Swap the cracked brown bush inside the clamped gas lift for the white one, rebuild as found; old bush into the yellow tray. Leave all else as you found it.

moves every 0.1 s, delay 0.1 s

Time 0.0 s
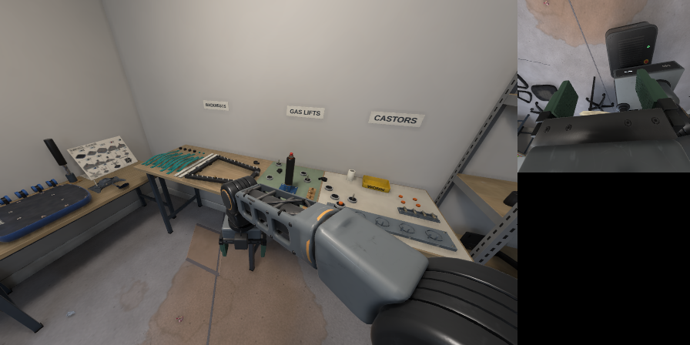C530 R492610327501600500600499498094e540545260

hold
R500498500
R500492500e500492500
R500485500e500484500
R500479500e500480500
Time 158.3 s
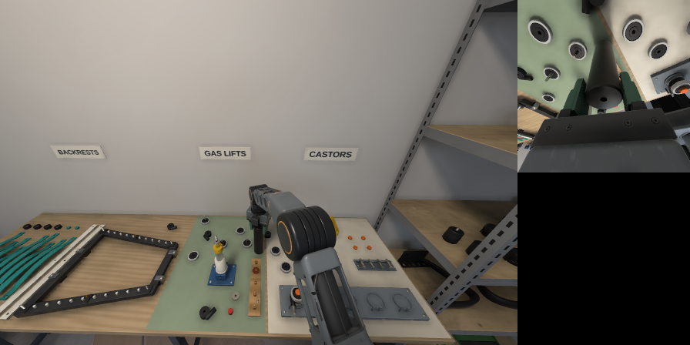C530 R502653387500600500592500460050e526573312

R486453489
R482454486
R480454485
R480455484
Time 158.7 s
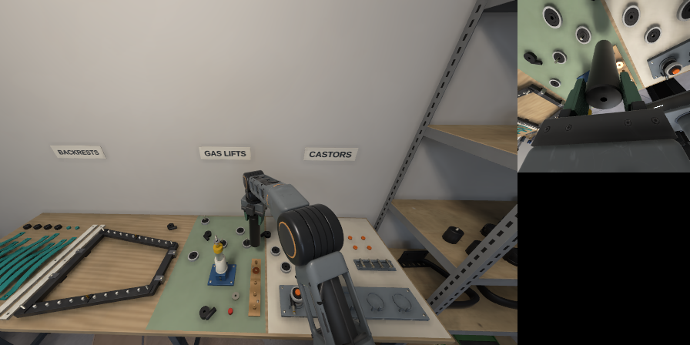C530 R497634383500600500592500460050e525566305

R479456484
R477457483
R476458482
R475459481
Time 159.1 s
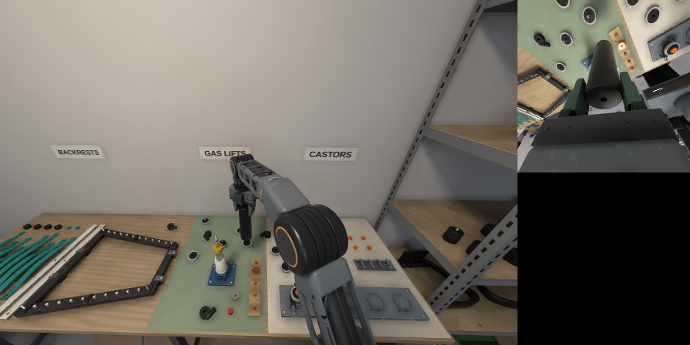C530 R487615376500600500592499460050e523562299

R473461480
R472463479
R471465478
R472469478
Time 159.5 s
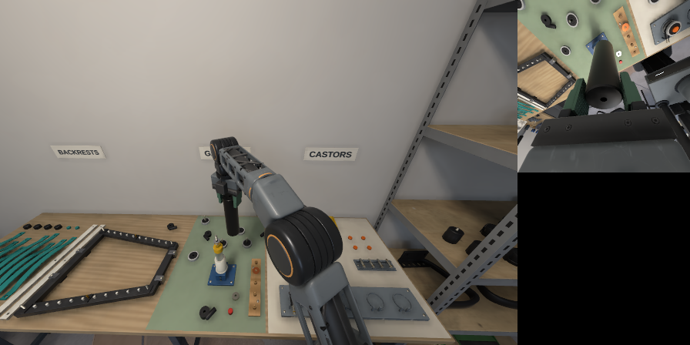C530 R475598367501600500592499460050e519561295

R476477481500499501500
R481486485
R488499491
R494509496
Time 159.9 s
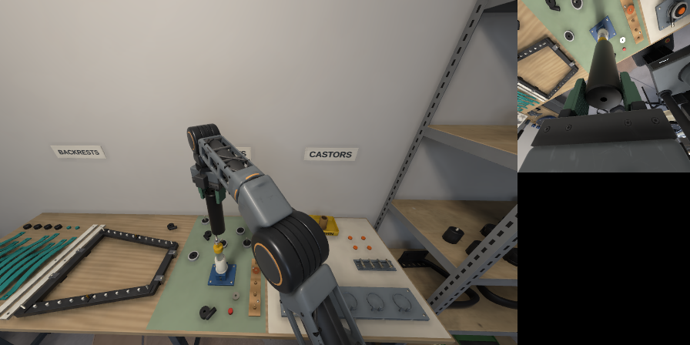C530 R464588358500600500592500461050e514563294

R499509499
R501503499
R501500499
R500499500
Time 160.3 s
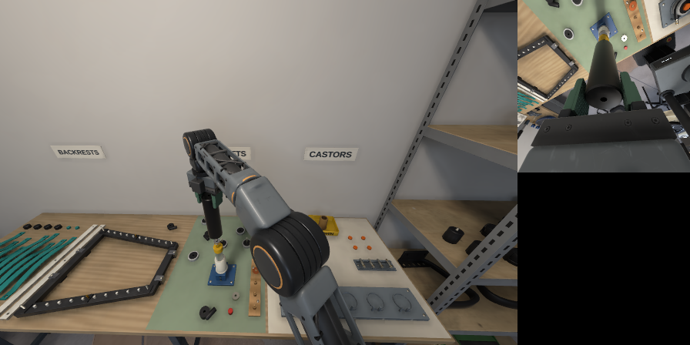C530 R463591357500600500592500460050e514562293

hold
hold
R500508500
R500518500
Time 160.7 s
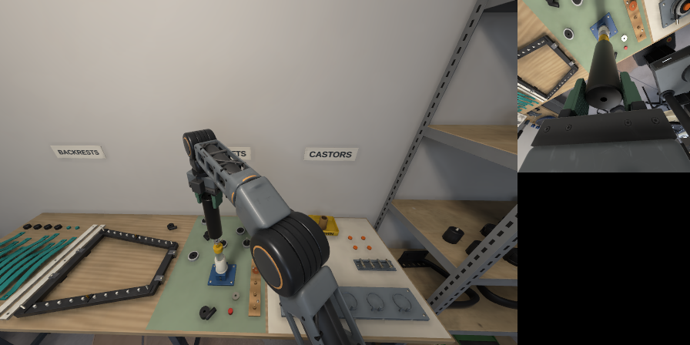C530 R463591357500600500592500460050e514562293

R500530500
R500539499
R501544499
R501544500
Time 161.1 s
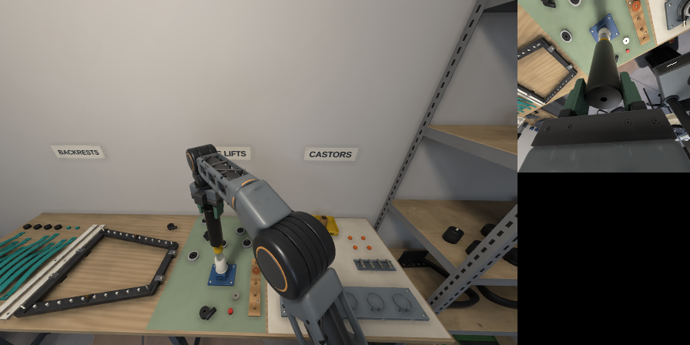C530 R463605358500600500592500461050e515560291

R500540500
R500534500
R500524500
R501517500
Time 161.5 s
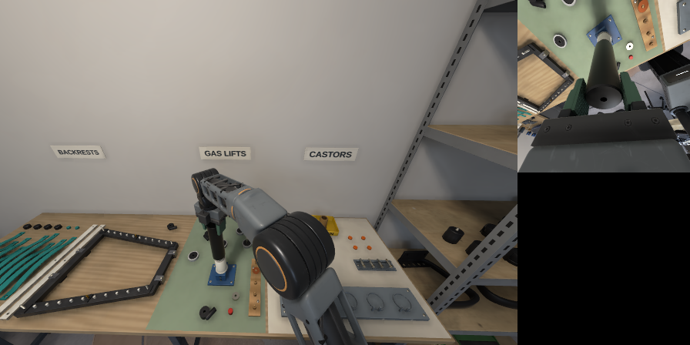C530 R463623357500600500592500461050e515561291

R501518500
R500521500
R500519499
R500514499
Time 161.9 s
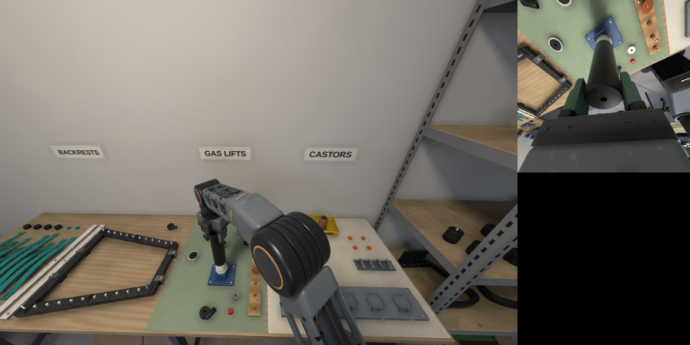C530 R463633358500600500592500461050e514562293

R500508500
R500504500
hold
hold
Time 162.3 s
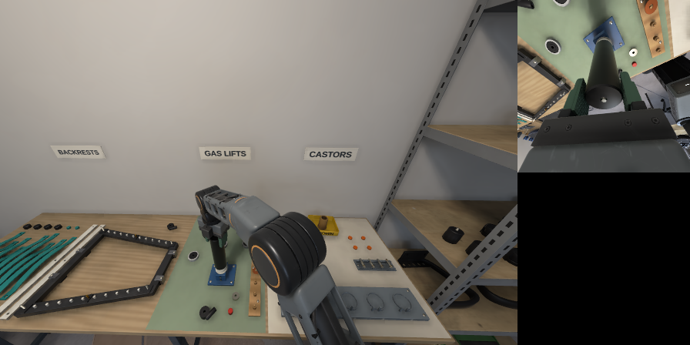C530 R463638357500600500592500461050e513563294

hold
hold
R501505500
R501511500
R500511500
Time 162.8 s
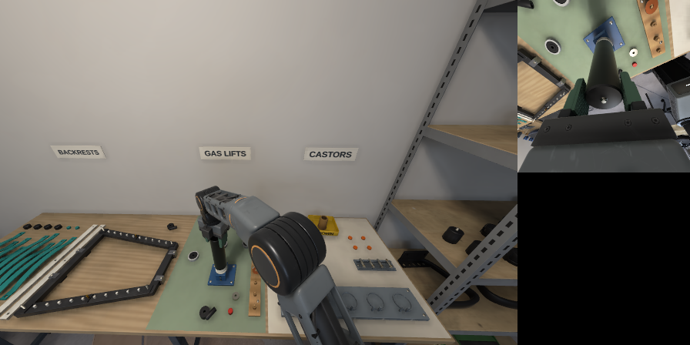C530 R463639358500600500592500461050e513563294

R500508500
R500504499
R500503500500501500518
hold
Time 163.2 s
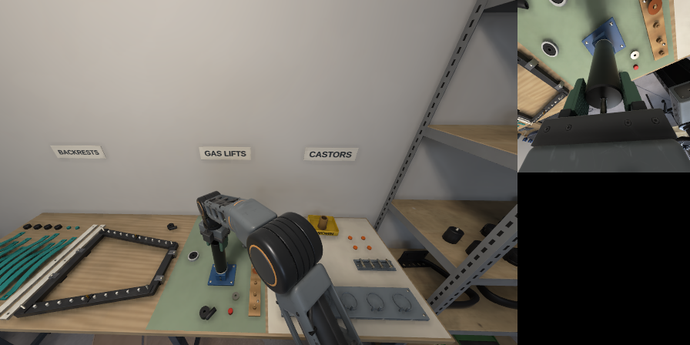C530 R463643357500600500592500461050e512564295

R500500500500500500500
hold
hold
hold
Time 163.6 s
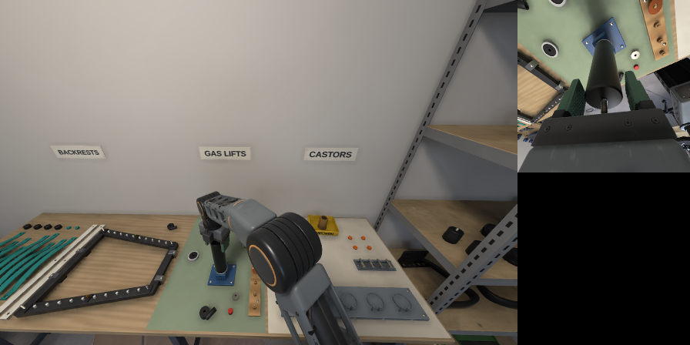C530 R463643358500600500592500460067e512564295

R501499500
R501492500
R500482500
R500470499
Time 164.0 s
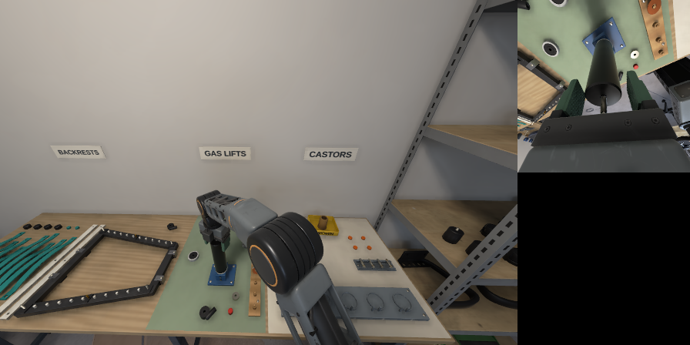C530 R463641358500600500592500460068e512564295

R501462499500500500471
R507465500
R515473501
R527487501
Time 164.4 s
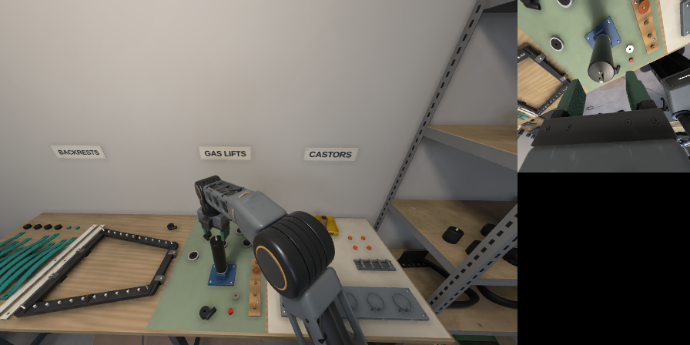C530 R465626358500600500592500460061e515561292

R538501501
R541516502
R537529502
R528539501
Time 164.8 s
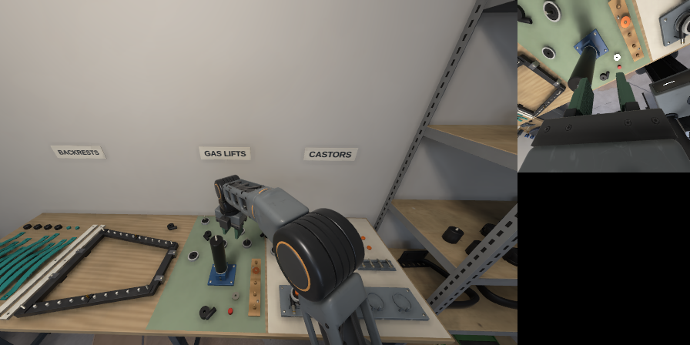C530 R480629358499600500592500460039e522556289

R520545501
R516547501
R516547501
R516547501
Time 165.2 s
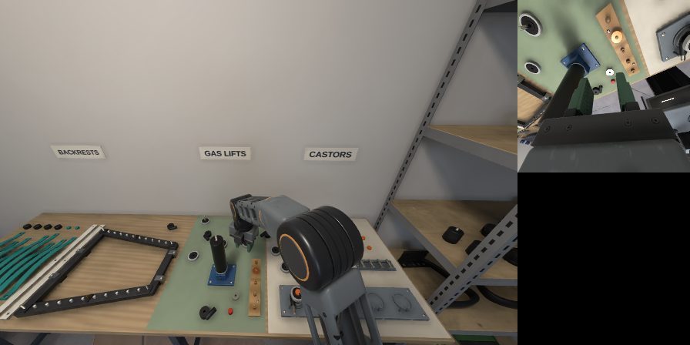C530 R490649358500600500592500460039e524557292

R516546501
R516547501
R515547500
R511544500
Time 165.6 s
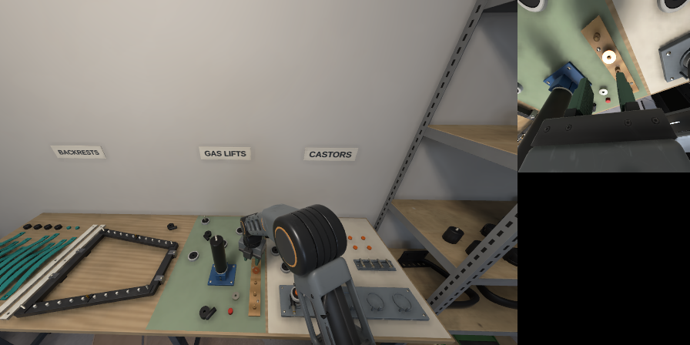C530 R497670359500600500592500460039e523563300

R507540500
R503530501
R500519501
R500510500
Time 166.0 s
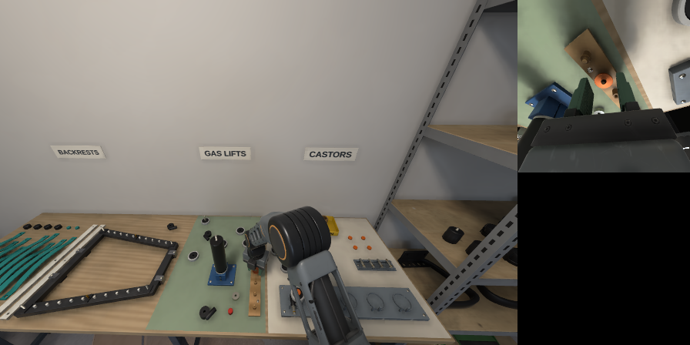C530 R499686359500600499592500460039e521571308

R500505499
R500502500
hold
hold
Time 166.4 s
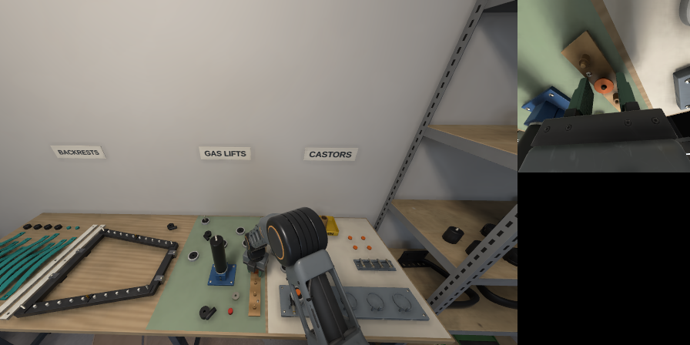C530 R499688359500600500592500460039e520572309

hold
R500499500500500500461
hold
hold
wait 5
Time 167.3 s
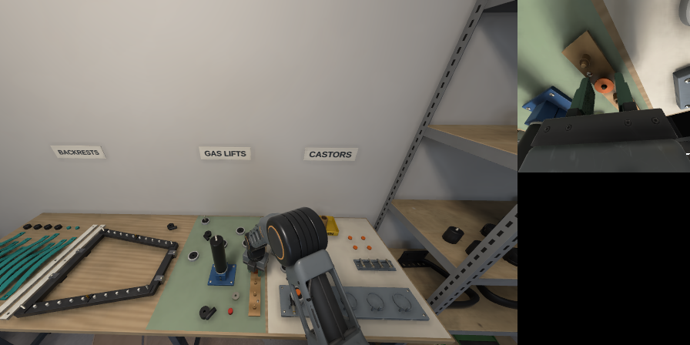C530 R499688359500600500592500460030e520572309

hold
hold
R500497500
R500492500
R500482499
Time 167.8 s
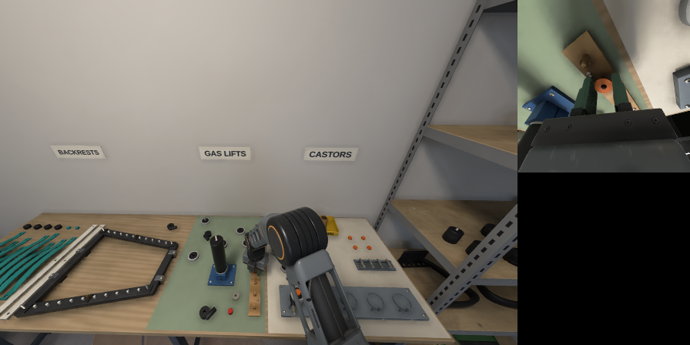C530 R499687359500600500592500460027e521572309

R500471499
R498461500
R494453500
R489449499
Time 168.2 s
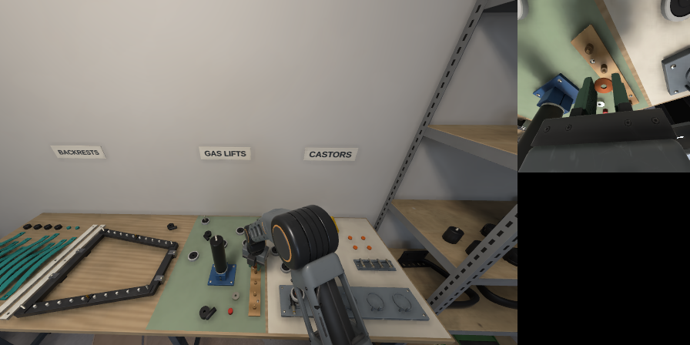C530 R499675359500600500592500460027e523566303

R485449499
R481451499
R478452499500500500500
R474454499
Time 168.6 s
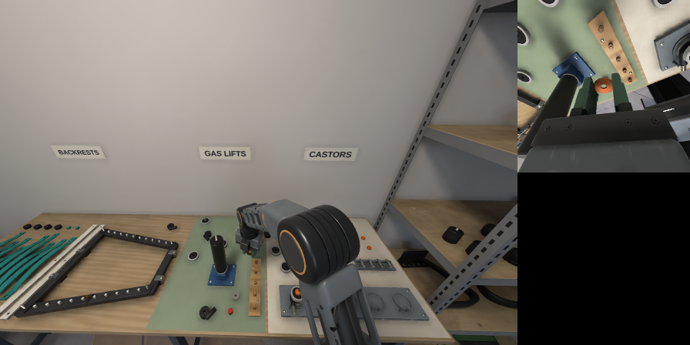C530 R492653358500600500592500460027e524558294

R470457499
R466460499
R462464499
R461473499
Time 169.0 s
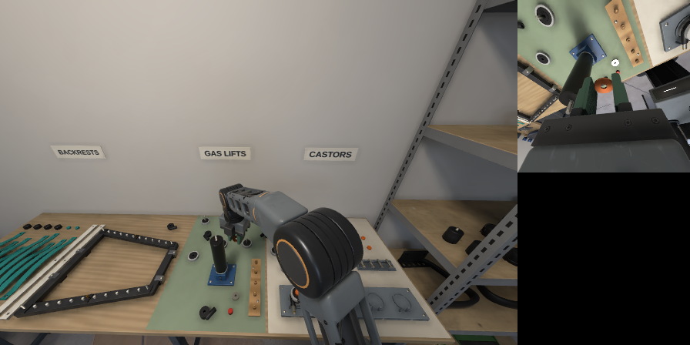C530 R479633358500600500592500460027e522557290

R464483499
R474495499
R486507500
R494512500
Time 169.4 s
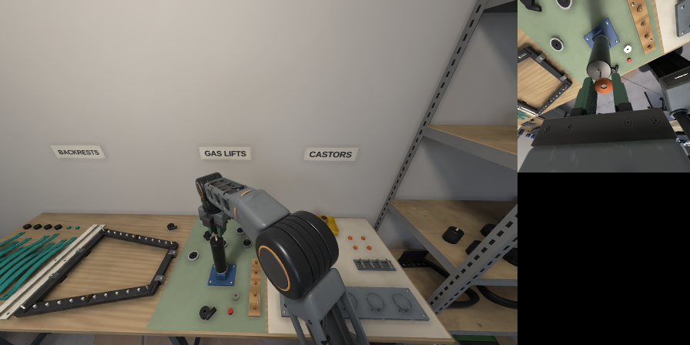C530 R464625357500600500592500460027e515560291

R498508500
R500504500
hold
hold
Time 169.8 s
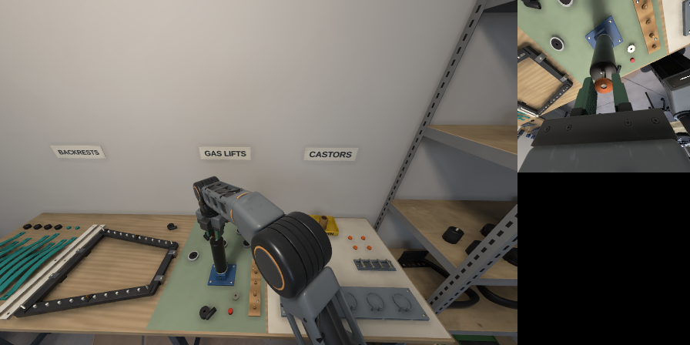C530 R463629358500600500592500460027e514561292

hold
R500500500
R500502500
R500503500
R500503500
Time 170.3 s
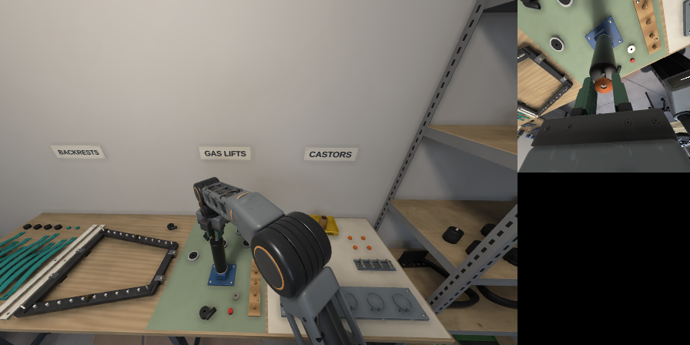C530 R463630358500600500592500460027e514561292

R500503500
R500503500
hold
R500501500
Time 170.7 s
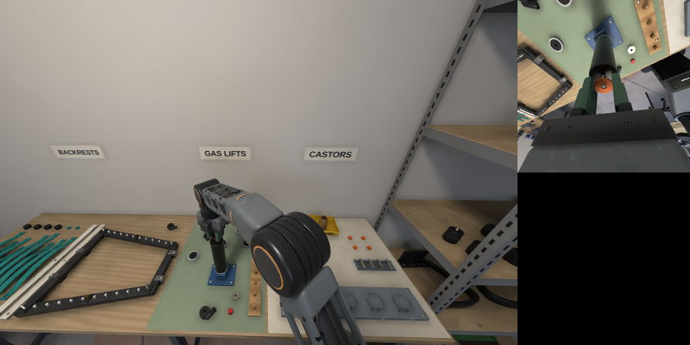C530 R463631358500600500592500460027e514562292

hold
hold
hold
R500505500
R500511500
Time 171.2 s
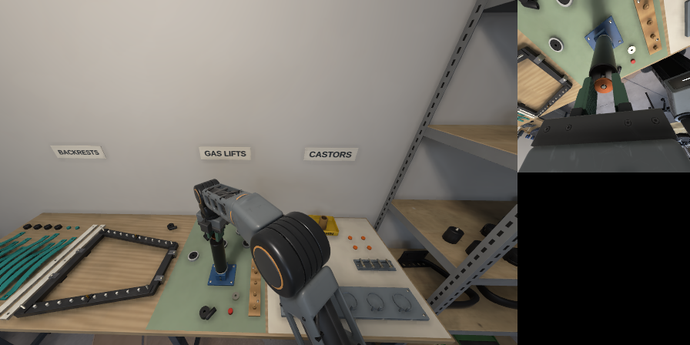C530 R463631358500600500592500460027e514562293

R500512500
R501509500
R501505500
R500503500500500500512
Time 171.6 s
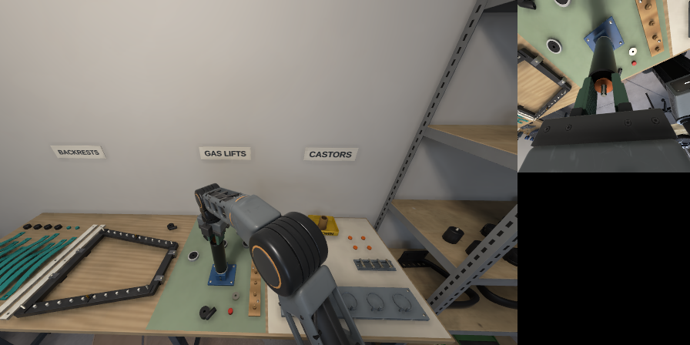C530 R463636357500600500592500460027e513562293

hold
hold
hold
hold
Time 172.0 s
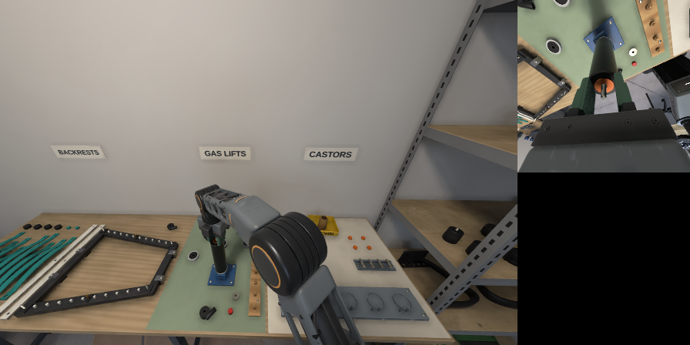C530 R463636358500600500592500460037e513563293

hold
R500499501
R500492500
R501483500
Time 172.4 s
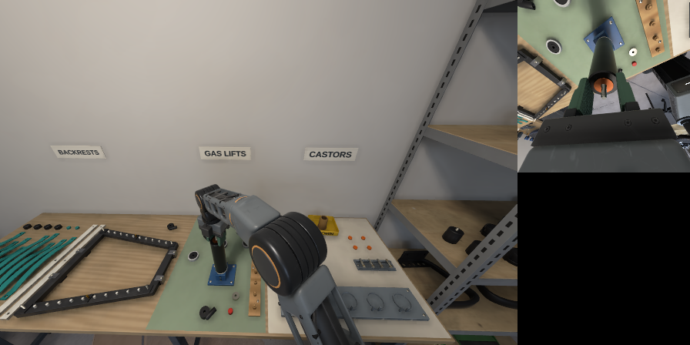C530 R463636358500600500592500460039e513563293

R501474499500497500500
R503471496500493500500
R509480488500490500500
R515493480500487500500
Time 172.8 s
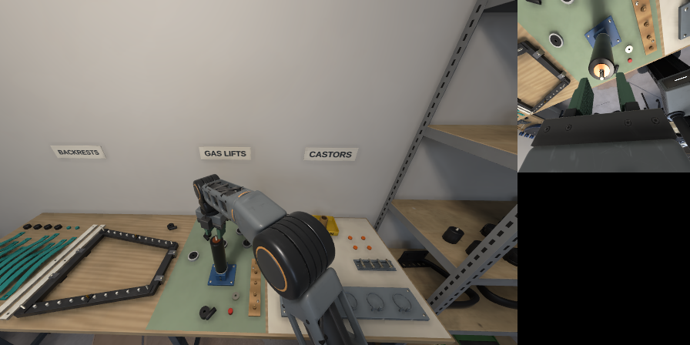C530 R464625356500600500594500467039e515560291

R519509475500483500500
R520523474500480500500
R516535479500480499500
R511543486500480499500
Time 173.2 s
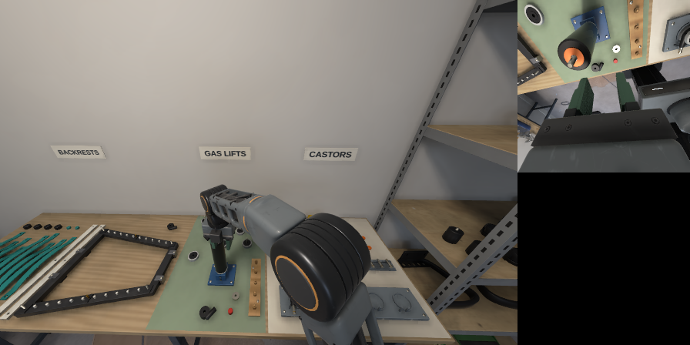C530 R472631346500600500600500493039e521554283

R507548490500480500500
R507549491500481500500
R508548490500482500500
R507548490500481500500
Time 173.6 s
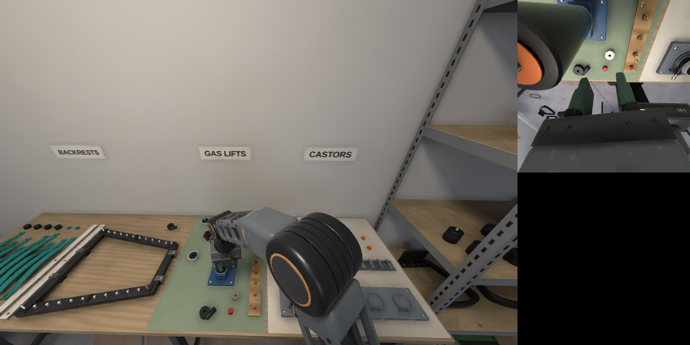C530 R475652341500600500597500523039e520555285

R507548491500481500500
R507546491500482500500
R507544492500483500500
R505540494500484500500
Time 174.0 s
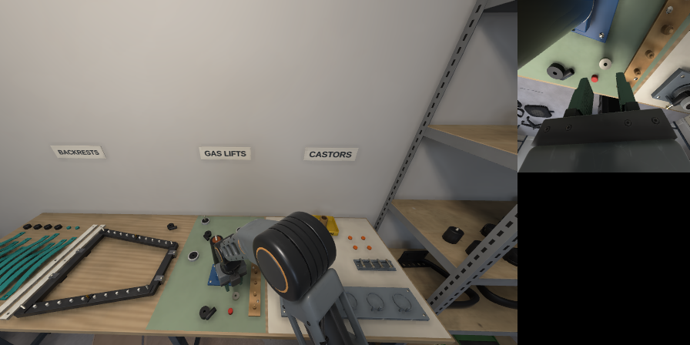C530 R479673336500600500587500549039e515560291

R503531497500489500500
R501520499500494500500
R500511500
R500505500
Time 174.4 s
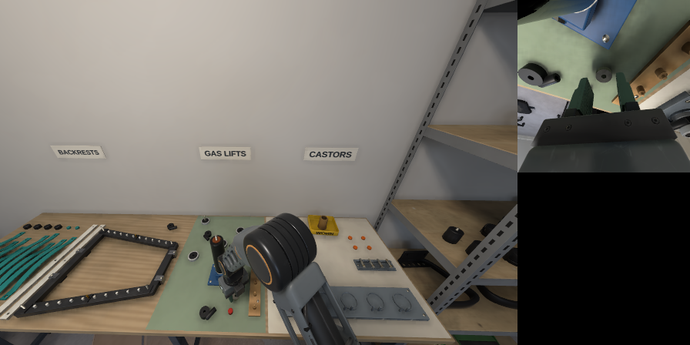C530 R480686335500600500579500562039e510566296

hold
R500500500
hold
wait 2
R500506501
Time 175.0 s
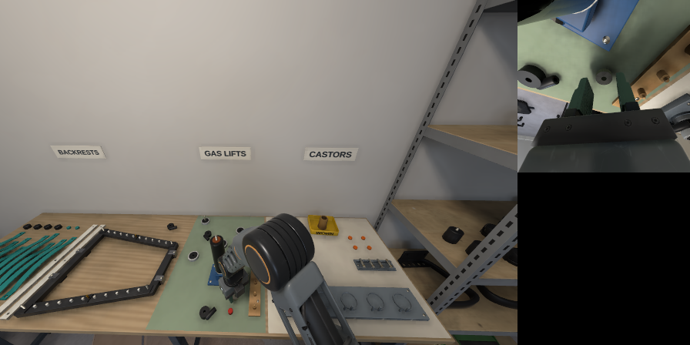C530 R480686335500600500579500562039e510567297

R500512501
R500513500
R500510500
R500506500
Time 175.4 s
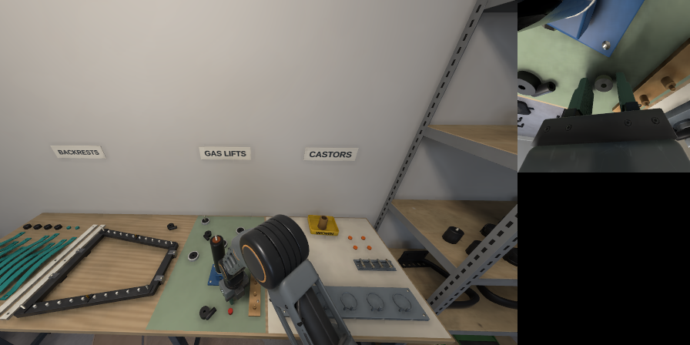C530 R480691335500600500579500561039e508569299

R500504500500499500461
hold
hold
hold
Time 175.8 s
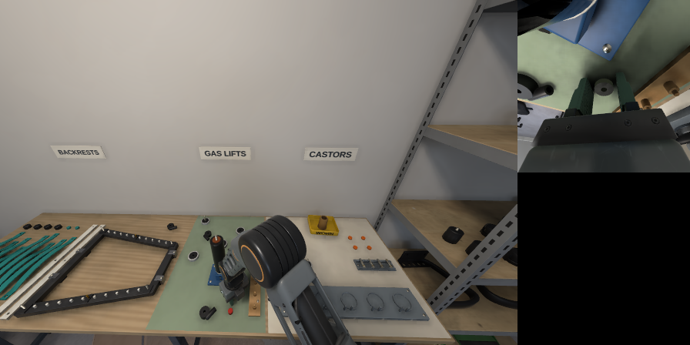C530 R480692335500600500578500562039e508571300

hold
hold
R500498500
R500490500
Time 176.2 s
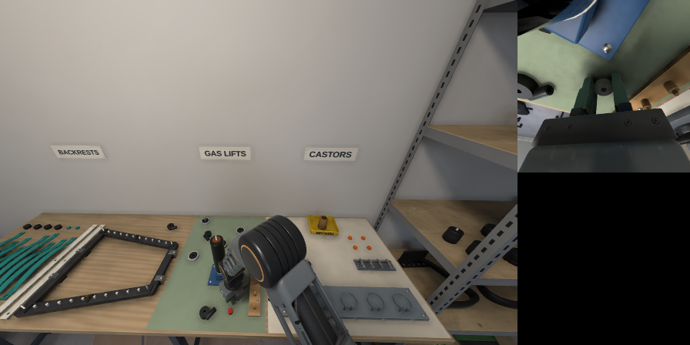C530 R480692335500600500578500562027e508571300

R500480500500498500500
R500468499500488500500
R500459500500476500500
R500452499500467500500
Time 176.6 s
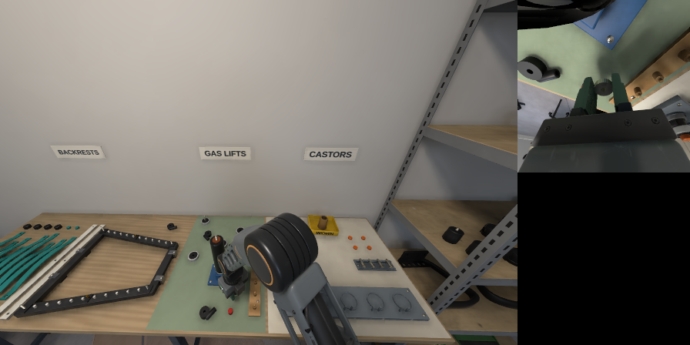C530 R479681335500600500570500572027e511566296

R501448499500463499500
R501447498500462499500
R500447498500462500500
R498448501500461500500
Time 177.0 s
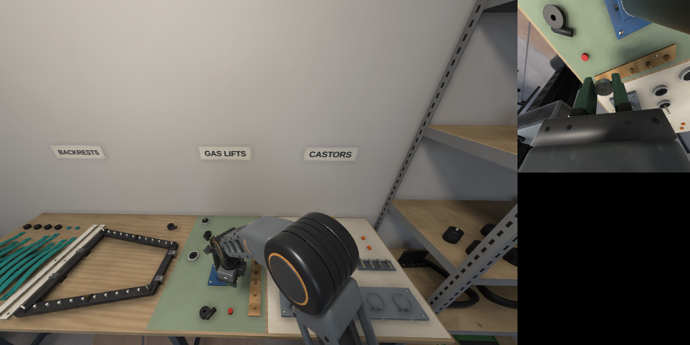C530 R480659335500600500521500598027e519555285

R495450504500461500500
R491453510500462500500
R488456516500462500500
R484459523500461499500
